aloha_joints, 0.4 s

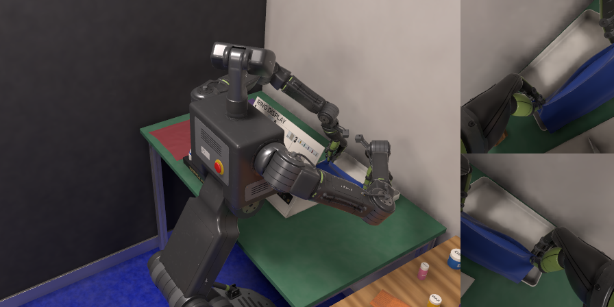R joints 58 29 -66 82 -126 75 -133, 544 -112 79, -32 12 -94, 95 6 -31, 0, tips 18 38 124, 21 54 125, 5 52 122, -13 55 122, -27 57 109. L joints 92 20 -120 80 79 -53 62, 542 93 79, -32 4 -95, -94 7 32, 0, tips 11 -43 124, 24 -46 124, 4 -55 127, -12 -47 121, -27 -49 109. Torso joints 474. Base. Camera -714 -1121 1347, 43 68 -59, 85 -53 1
[1.609, 0.358, -2.087, 1.392, 1.376, -0.923, 1.086, 0.00, 0.011, -0.043, 0.124, 0.024, -0.046, 0.124, 0.004, -0.055, 0.127, -0.012, -0.047, 0.121, -0.027, -0.049, 0.109, 1.018, 0.504, -1.145, 1.430, -2.204, 1.302, -2.317, 0.00, 0.018, 0.038, 0.124, 0.021, 0.054, 0.125, 0.005, 0.052, 0.122, -0.013, 0.055, 0.122, -0.027, 0.057, 0.109, 0.474, 0.000, 0.000, 0.000]

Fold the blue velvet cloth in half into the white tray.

[1.584, 0.325, -2.105, 1.321, 1.369, -0.884, 1.070, 0.00, 0.017, -0.067, 0.114, 0.020, -0.037, 0.120, 0.005, -0.044, 0.122, -0.012, -0.047, 0.121, -0.027, -0.049, 0.109, 1.000, 0.473, -1.129, 1.362, -2.234, 1.258, -2.360, 0.00, 0.018, 0.045, 0.122, 0.021, 0.049, 0.123, 0.005, 0.048, 0.120, -0.013, 0.055, 0.122, -0.027, 0.057, 0.109, 0.474, 0.000, 0.000, 0.000]
